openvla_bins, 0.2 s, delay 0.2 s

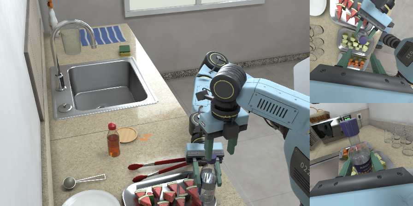R 156 228 963, 5 75 -67, -100 1 -5, 49. L 169 128 872, 1 84 54, 94 -20 29, 55. Camera 1841, 0 -83 -55

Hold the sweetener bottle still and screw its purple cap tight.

130 129 126 127 127 127 103 128 128 128 128 128 128 128
